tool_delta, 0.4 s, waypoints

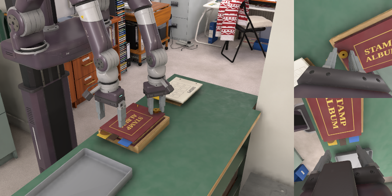R -128 614 921, 1 100 0, 84 -1 -55, 81. L 34 677 1083, 0 100 0, -94 0 -35, 38. Base. Camera 747, 0 50 87, 100 1 0

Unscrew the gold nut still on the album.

R500499500 L499501499500500561500 B500500500
